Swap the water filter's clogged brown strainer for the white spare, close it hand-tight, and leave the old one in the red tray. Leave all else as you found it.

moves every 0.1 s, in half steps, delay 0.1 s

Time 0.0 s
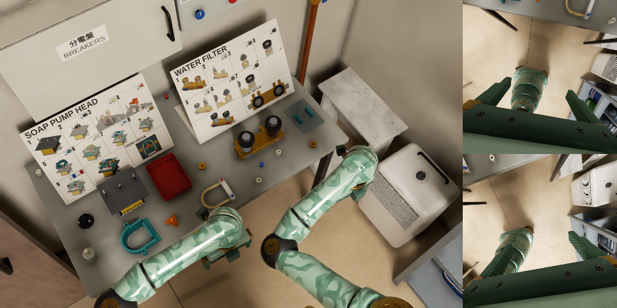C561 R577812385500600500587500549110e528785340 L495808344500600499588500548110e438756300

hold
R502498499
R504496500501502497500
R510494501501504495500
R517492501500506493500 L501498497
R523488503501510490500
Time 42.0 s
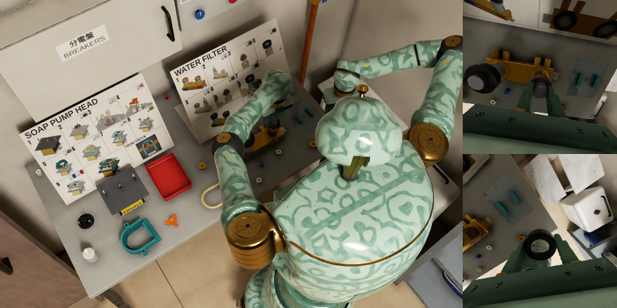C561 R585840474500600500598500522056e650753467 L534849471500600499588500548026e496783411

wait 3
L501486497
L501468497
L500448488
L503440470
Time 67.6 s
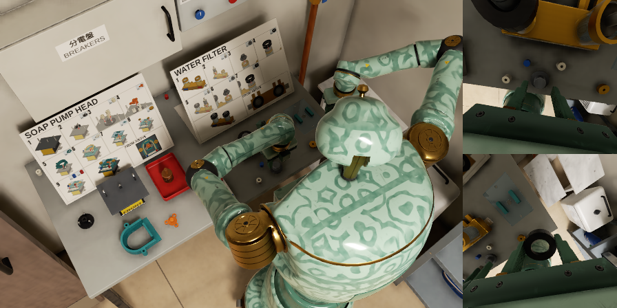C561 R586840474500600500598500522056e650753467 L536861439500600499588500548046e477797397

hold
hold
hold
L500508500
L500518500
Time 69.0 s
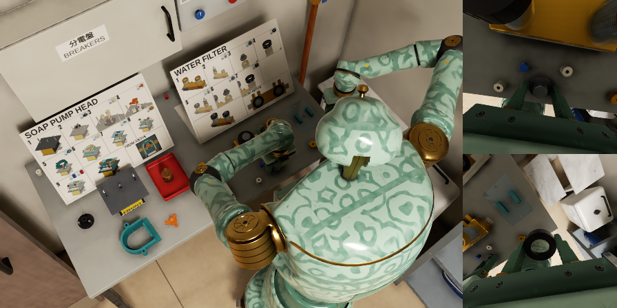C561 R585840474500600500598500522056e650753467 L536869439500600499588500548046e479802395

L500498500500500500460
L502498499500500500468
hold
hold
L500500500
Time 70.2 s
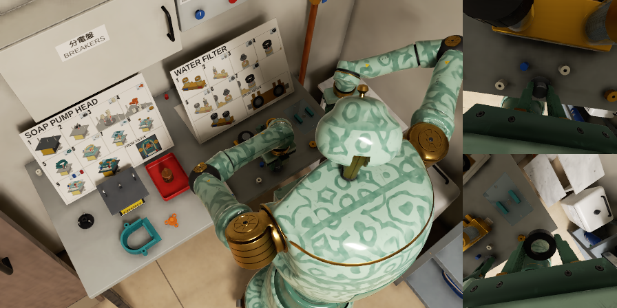C561 R585840474500600500598500522056e650753467 L536866439500600500588500548026e479800395

L500420507e489460521
L499408517e491450524
L498406532
L498412548
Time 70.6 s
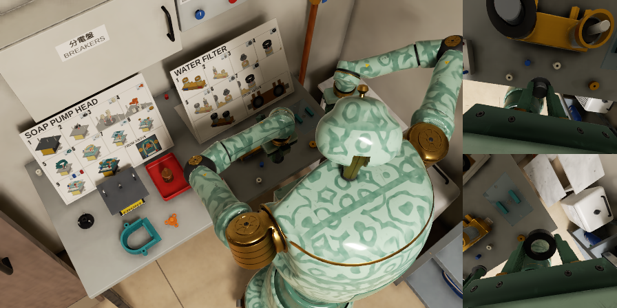C561 R586840474500600500598500522056e650753467 L536851441500600500588500548026e476792399

L496436568
L496460586
L494488595
L494506595
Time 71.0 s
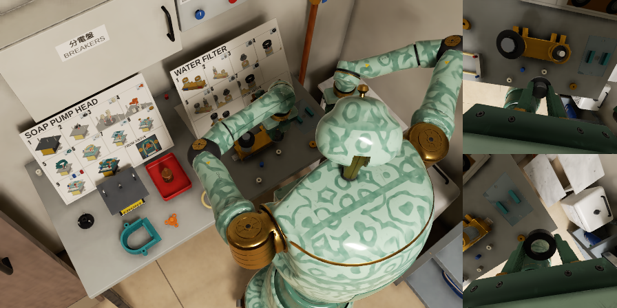C561 R586840474500600500598500522056e650753467 L535837455500600498588501548026e481782406

L493528574
L494542548
L496542524
L500532507
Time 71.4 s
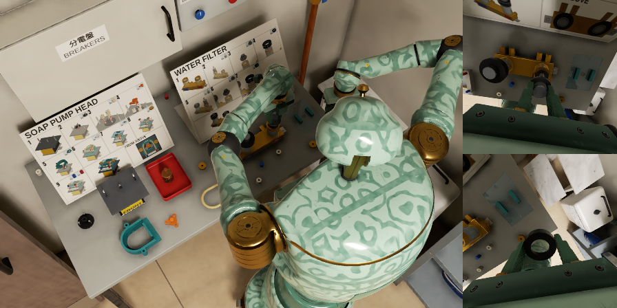C561 R586840474500600500598500522056e650753467 L534842470500600498588501548026e494782411

L500518500
hold
hold
hold
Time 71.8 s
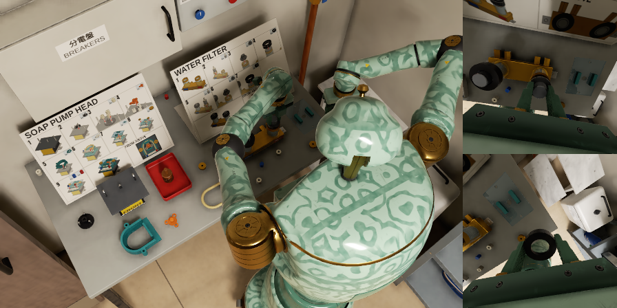C561 R585840474500600500598500522056e650753467 L534846472500600499588500548026e496784410

hold
L501502497
L501506497
L499506498
L499506498
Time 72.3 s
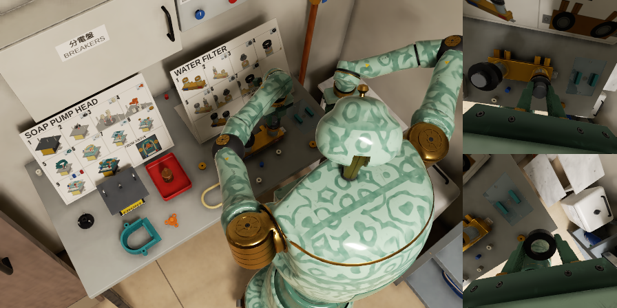C561 R586840474500600500598500522056e650753467 L534847471500600499588500548026e496784410

L500508500
L500510500
L502508499
L501506497
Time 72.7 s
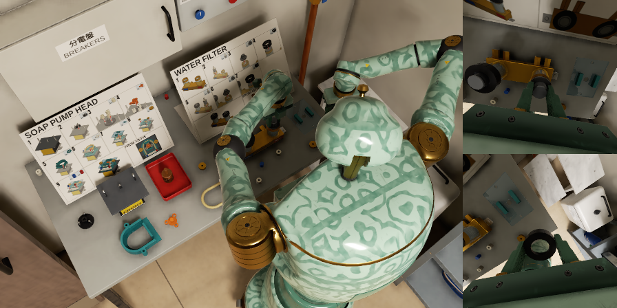C561 R586840474500600500598500522056e650753467 L534849471500600499588500548026e497785410

hold
hold
L500500500
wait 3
L499500498500500500520
hold
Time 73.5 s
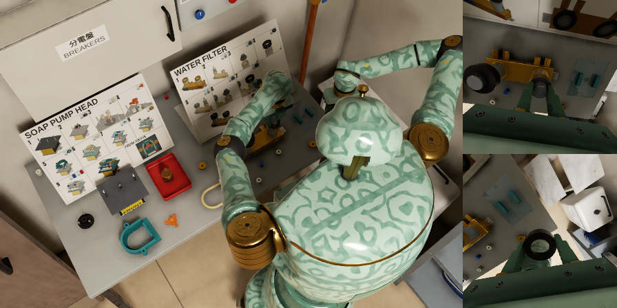C561 R586840474500600500598500522056e650753467 L534849471500600499588500548028e497785410

L502498499
L502498499
L500494500500500500540
L499484498500500500540
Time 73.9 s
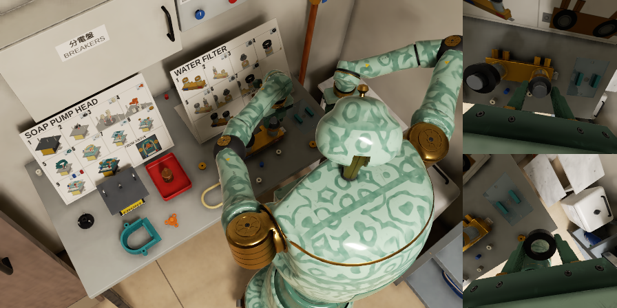C561 R586840474500600500598500522056e650753467 L534849471500600499588500548060e497785410

R495498499501494502500 L495470496500500500534
R482498497501476502500 L486452488
R463496497500460500500 L471444475
R442496497500454500500 L447454455
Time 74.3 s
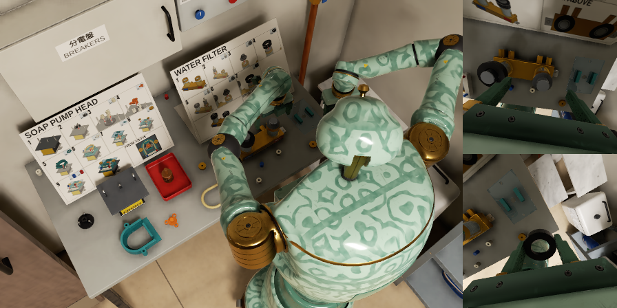C561 R583839474500600500594500533056e649753468 L532841470500600499588500548110e493783410

R421496496500454500500 L427468441
R404494495500454500500 L418482433
R394492494501454502500 L414494430
R391494493501454502500 L414498430
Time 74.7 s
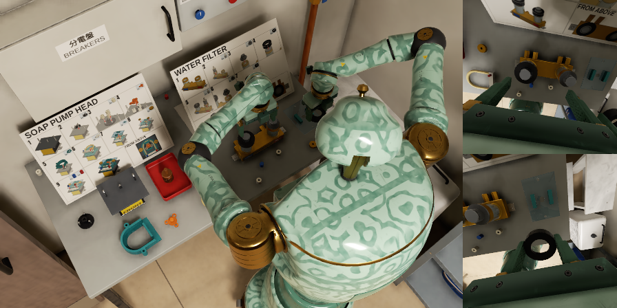C561 R565839474501600500577499563056e633751473 L517835458500600500588500548110e473781403

R391496493501454502500 L416500429
R391500493499454503500 L417500431
R402506491499456503500 L424500436
R429516494501462502500 L441500449e454504443
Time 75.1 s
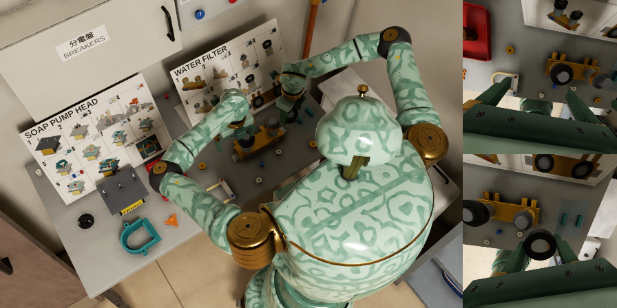C561 R542838472500600500552500586056e610752475 L499835444500600500588500548110e455781389

R452526494501466502500e433490486 L456500461
R469530500501474502500e422448475 L463500469
R483526506e443458478 L468500475
R496522505501498502500e483500494 L476502479
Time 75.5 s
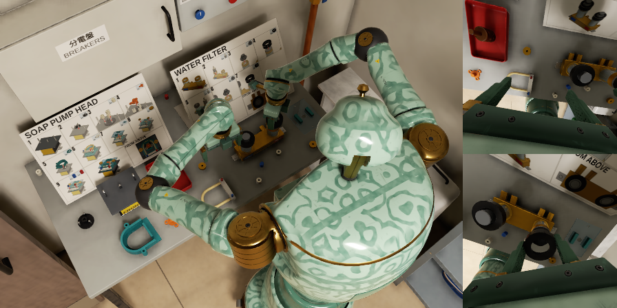C561 R533844472500600500531500595056e593749471 L489835436500600499588500548110e447781378

L491500489
hold
hold
R499500498
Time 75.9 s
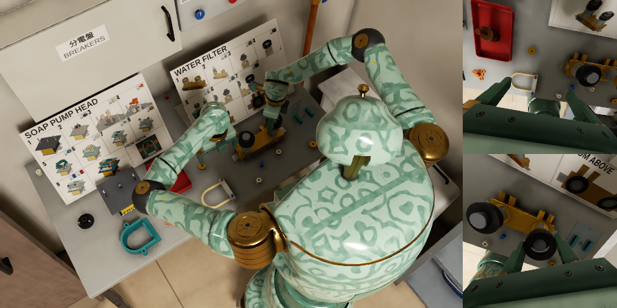C561 R533847472500600500531500595056e591749470 L487836434500600499588500548110e445781375

R499500498
hold
hold
R502500499
R501504497
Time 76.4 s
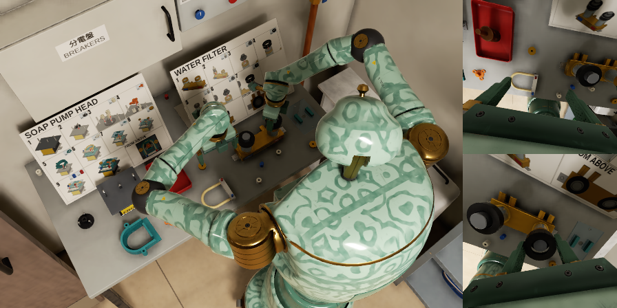C561 R532847472500600500531500595056e591749470 L487836434500600499588500548110e445781375

R502506499
R502506499
R500506500
R500508500
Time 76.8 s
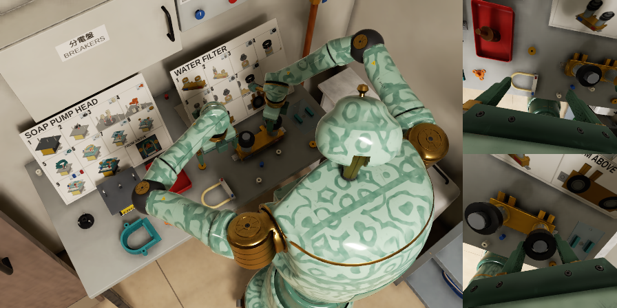C561 R533848472500600500531500595056e590750470 L487836434500600499588500548110e445781375

R500506500
R500504500
hold
R502500499500498500500
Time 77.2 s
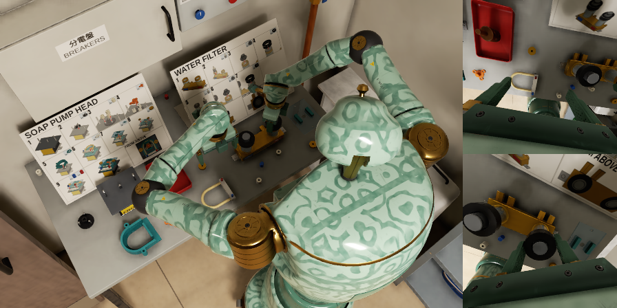C561 R532849472500600500531500595056e590751470 L487836434500600499588500548110e445781375

hold
hold
R501500497500546500500
R501502497500592500500e510518505
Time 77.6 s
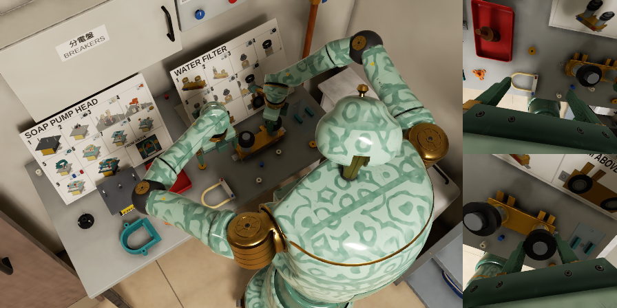C561 R532849472500600500530500595056e590751470 L487836434500600499588500548110e445781375

R501502497499608498500
R501502497499610498500
R501502497499610498500
R500502496499610498500
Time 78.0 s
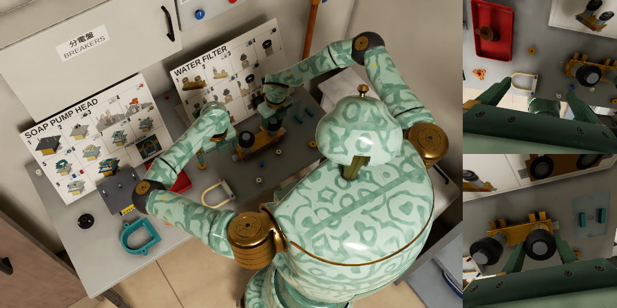C561 R533849472500600501586500551056e592753471 L487836434500600499588500548110e445781375

R498502497499612498500
R498502497499610498500
R498502497499610498500
R496502498497610499500
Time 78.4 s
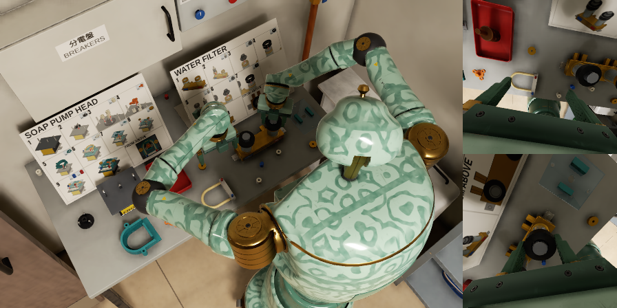C561 R533849472500600501596501473056e593755472 L487835434500600499588501548110e445781375

R496502498497612499500
R495502499497610499500
R495502499497612499500 L498500501
R493502500497612499500
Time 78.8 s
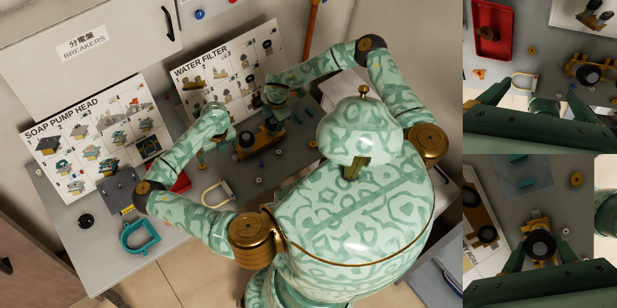C561 R533850472500600501547501412056e594756472 L487835434500600499588501548110e445781375

R493502500497612499500
R494502501497612499500
R492502502497610499500
R492502502498612501500
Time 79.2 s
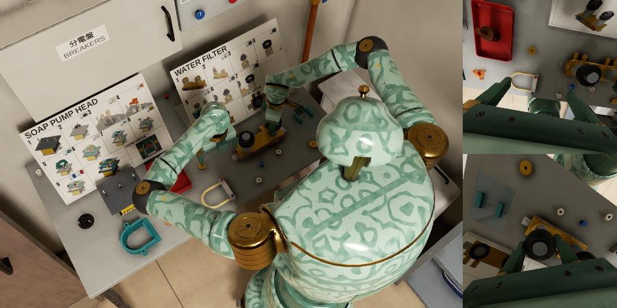C561 R533850471500600501468501405056e595759472 L487835434500600499588501548110e445781375

R493502504498612501500
R493502504500610500500
R494502506500612500500
R494502506500610500500
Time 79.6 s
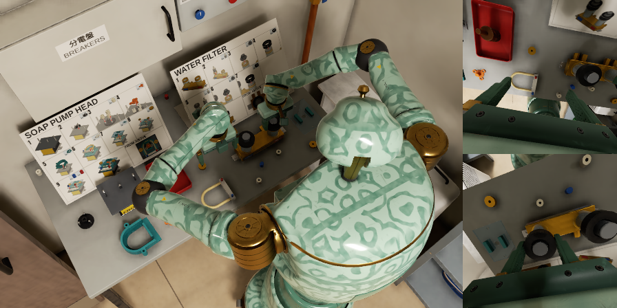C561 R533850471500600500409500458056e597762473 L487835434500600499588500548110e445781375

R497502507500610500500
R497502507500610500500
R497502507501612497500
R499502505501612497500
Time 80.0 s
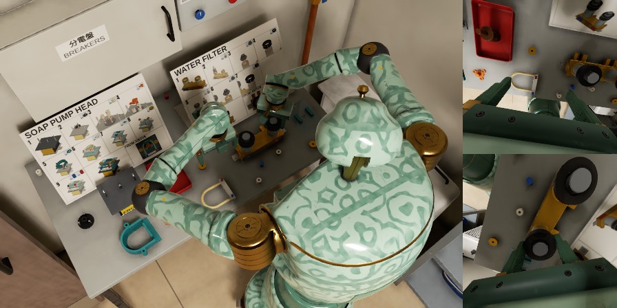C561 R532850471499600500407500537056e599765473 L487835434500600499588500548110e445781375

R499502505499612498500
R500504504499612498500
R500504504498612497500
R500504504498608497500
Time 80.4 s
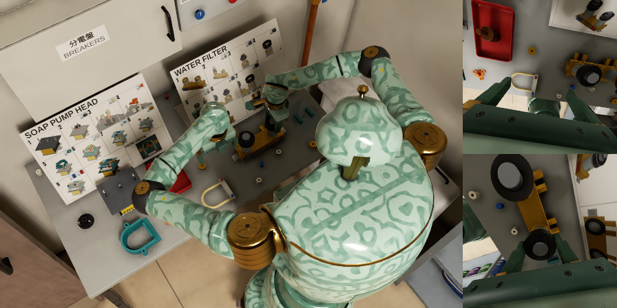C561 R532850472499600501463499593056e600770473 L487835434500600499588500548110e445781375

R501504502498590497500e511548491
R500504500498572497500
R502504499499564498500
R502506499497552499500
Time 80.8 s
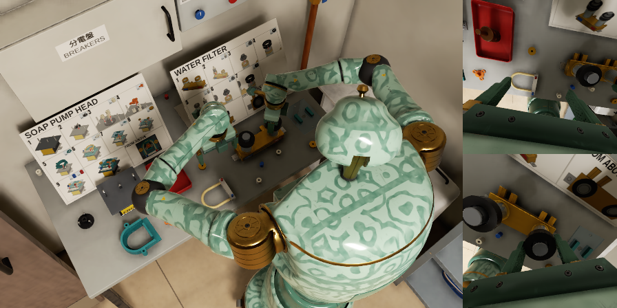C561 R532850472500600501528499596056e603780471 L487836434500600499588500548110e445781375

R502506499497528499500
hold
hold
R500500500500500500500
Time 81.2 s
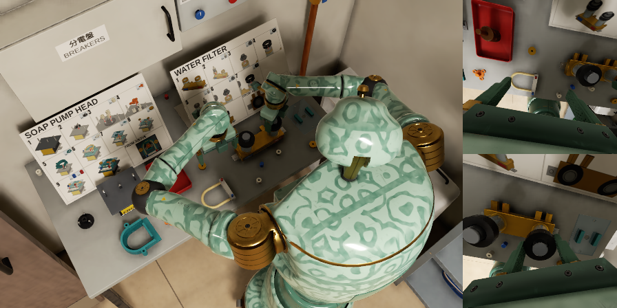C561 R532849472500600501550499587056e604794465 L487835434500600499588500548110e445781375

hold
hold
hold
R500500500500500500516
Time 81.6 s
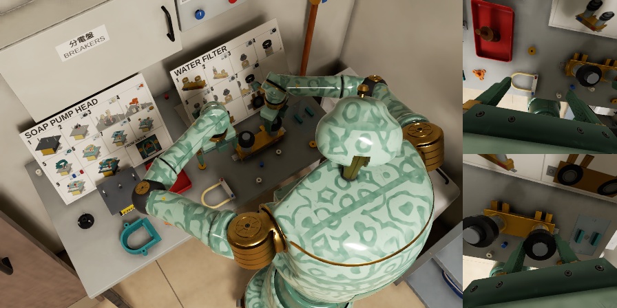C561 R532849472500600501550499587056e604794465 L487836434500600499588500548110e445781375

hold
hold
hold
R502498499500496500500
R502500499498464501500
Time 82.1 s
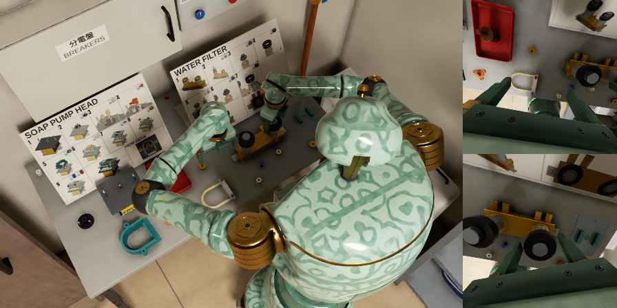C561 R532850473500600501550499587072e604794465 L487836434500600499588500548110e445781375

R502504499498422501500
R503504498498398501500
R502500499498390501500
R501498497499390503500
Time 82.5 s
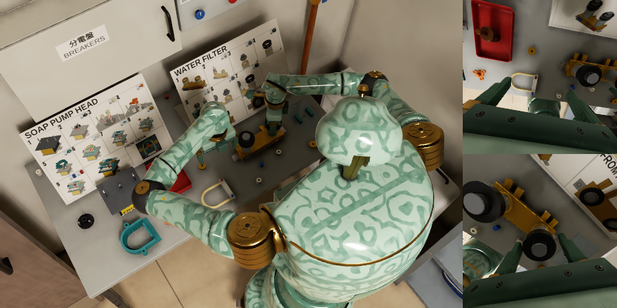C561 R532850472500600500495500600072e604791466 L487836434500600499588500548110e445781375

R500498500501390502500
R500498500501392502500
R500498500499392503500
R501498497498390501500
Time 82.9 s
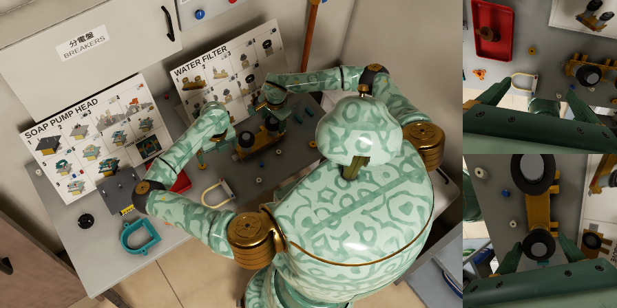C561 R532850472500600500424500565072e604785469 L487836434500600499588500548110e445781375

R502498499498390501500
R500498500499390503500
R500498500499390503500
R502498499501390502500
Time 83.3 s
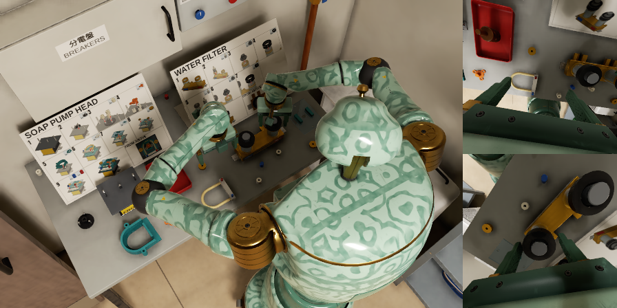C561 R532850472500600500401500488072e603780471 L487836434500600499588500548110e445781375

R500498500501392502500
R499498498499390503500
R501498497498392501500
R502498499498390501500
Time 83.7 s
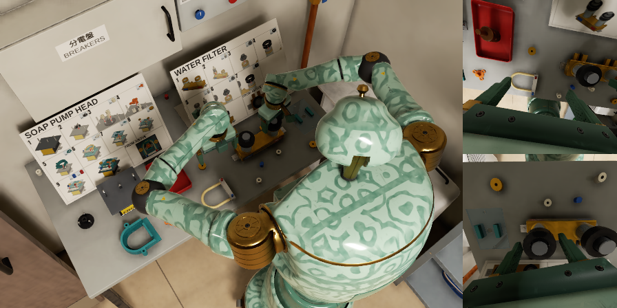C561 R532850472500600500440500420072e602775472 L487836434500600499588500548110e445781375

R500498500499390503500
R500500500499390503500
R500498500501390502500
R502498499501390502500
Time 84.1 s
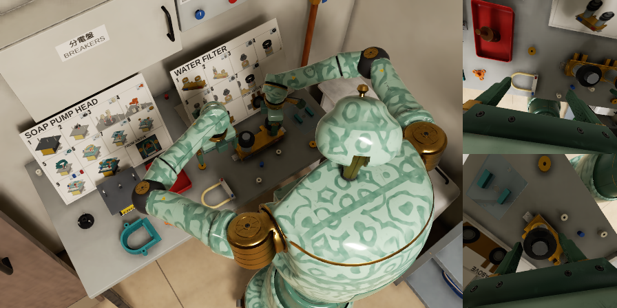C561 R532850472500600500517500401072e600770472 L487836434500600499588500548110e445781375

R501498497500390500500
R501500497498392501500
R500498500499390503500
R500498500501390502500
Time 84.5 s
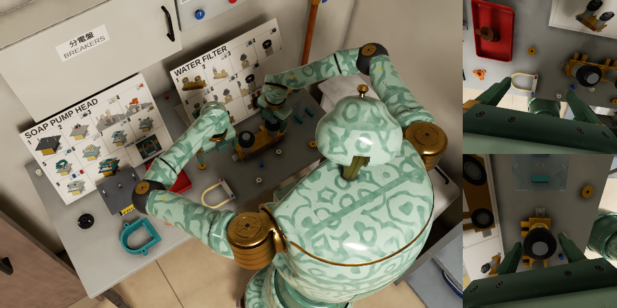C561 R532850472500600500583500444072e598766473 L487836434500600499588500548110e445781375

R500498500500392500500
R500500500500390500500
R500498500498392501500
R501498497498390501500
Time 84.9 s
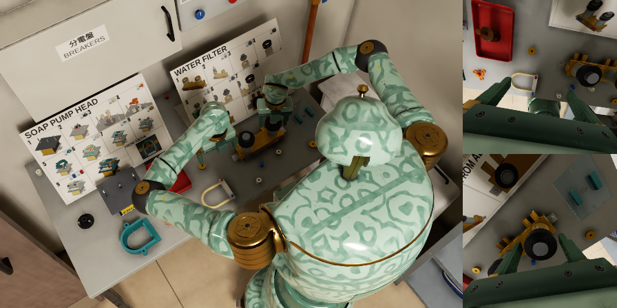C561 R532850472500600500598500522072e597762472 L487836434500600499588500548110e445781375

R500498500501392502500
R500498500501396502500
R501500497500406500500
R501500497500424500500e480466493
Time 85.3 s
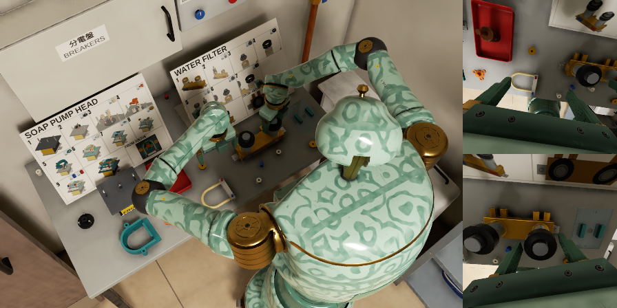C561 R532850472500600500555500584072e595760472 L487836434500600499588500548110e445781375

R500498500500460500500
hold
R502500499500500500500
R500500500500500500460
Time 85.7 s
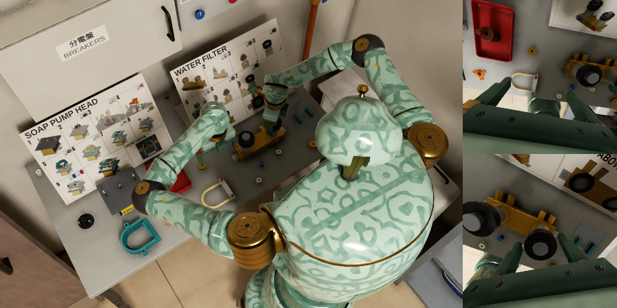C561 R532850472500600500531500595072e593755471 L487836434500600499588500548110e445781375

R500500500500500500460
R501498497500500500460
R501498497500500500490
R501498497500518500490
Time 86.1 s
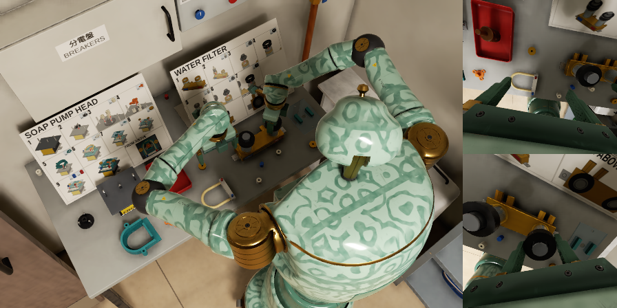C561 R532850472500600500531500595057e593755471 L487836434500600499588500548110e445781375

R499498498500558500490
R499498498500594500500
R499498498500608500500
R499498498499612498500
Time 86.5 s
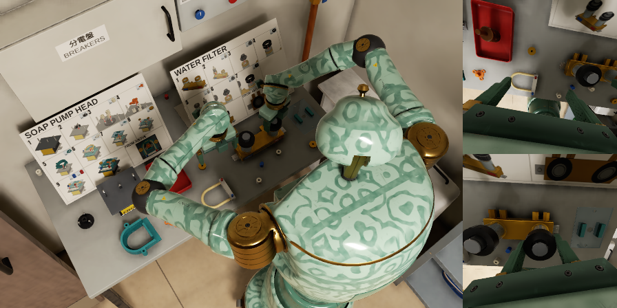C561 R533850472500600500571500571057e593756472 L487836434500600499588500548110e445781375

R499498498499612498500
R499498498499610498500
R499498498501612497500
R498498497501612497500
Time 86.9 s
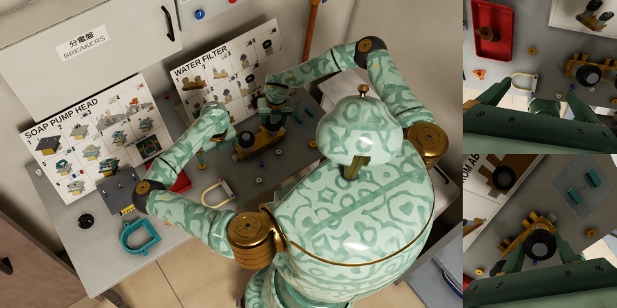C561 R533850472499600500600501497057e595758472 L487836434500600499588500548110e445781375

R498498497499610498500
R496498498498612497500
R496498498498610497500
R496498498498612497500
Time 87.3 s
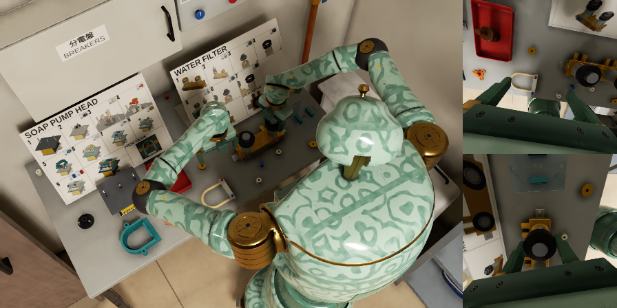C561 R533851472500600501567501425057e596761472 L487835434500600499588501548110e445781375

R496498498497612499500
R496496500497610499500
R496496500497610499500
R496496500498612501500
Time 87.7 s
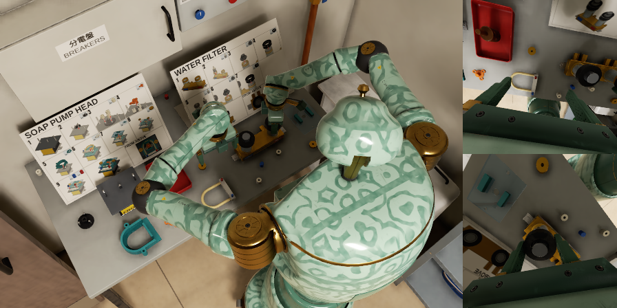C561 R533851472501600501492501400057e597763472 L487836434500600499588500548110e445781375

R494496501498612501500
R495496503498610501500
R495496503500612500500
R495496503500612500500
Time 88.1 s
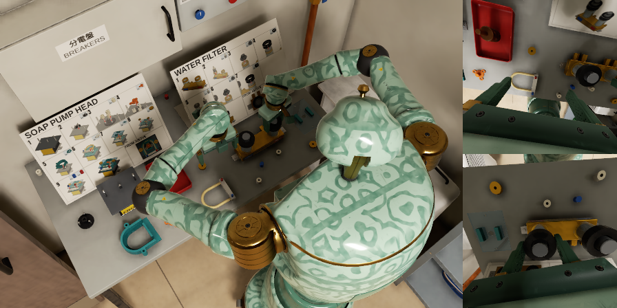C561 R533851472501600500422500437057e599767472 L487835434500600499588500548110e445781375

R495496503500612500500
R498496504500612500500
R498496504502610499500
R498496504501612497500
